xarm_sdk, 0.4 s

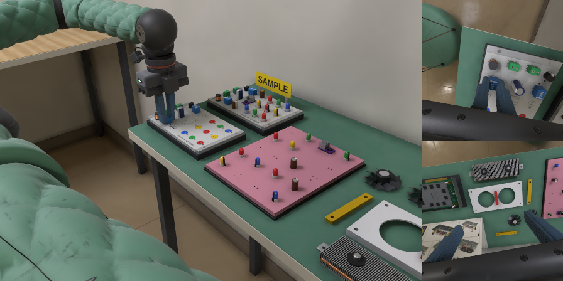R 559 -624 247, 0 0 -100, 0 100 0, 110. L 545 7 25, 0 1 -100, 99 -10 0, 14. Base. Camera 47 -723 459, 57 65 -50, 73 -68 -5
right.set_servo_cartesian([559.5, -624.1, 246.9, 179.9, -0.1, 180.0])
right.set_gripper_position(850)
left.set_servo_cartesian([544.7, 7.4, 25.4, 180.0, -0.4, 84.2])
left.set_gripper_position(106)
base.move(0.0, 0.0, 0.0)

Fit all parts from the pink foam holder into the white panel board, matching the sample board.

right.set_servo_cartesian([559.8, -624.3, 246.5, 179.9, -0.1, 180.0])
left.set_servo_cartesian([544.3, 7.1, 25.1, 180.0, -0.4, 84.2])
left.set_gripper_position(222)
